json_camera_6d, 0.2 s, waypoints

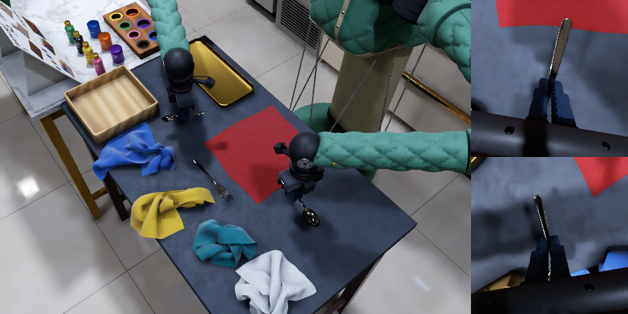R -159 -137 1375, -1 58 81, 28 78 -56, 5. L 169 106 1204, 0 59 81, 89 -36 27, 7. Base. Camera 1104, 0 -58 -81
{"right": {"position": [-0.159, -0.137, 1.375], "rotation": [0.961, -0.222, 0.166, 0.277, 0.783, -0.557], "gripper": 0.005}, "left": {"position": [0.169, 0.106, 1.204], "rotation": [-0.452, -0.724, 0.521, 0.892, -0.365, 0.267], "gripper": 0.007}, "base": [0.000, 0.000, 0.000]}

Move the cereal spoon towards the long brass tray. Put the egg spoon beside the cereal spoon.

{"right": {"position": [-0.148, -0.148, 1.376], "rotation": [0.992, -0.098, 0.076, 0.124, 0.809, -0.575], "gripper": 0.000}, "left": {"position": [0.163, 0.067, 1.226], "rotation": [-0.417, -0.739, 0.529, 0.909, -0.337, 0.246], "gripper": 0.000}, "base": [0.000, 0.000, 0.000]}
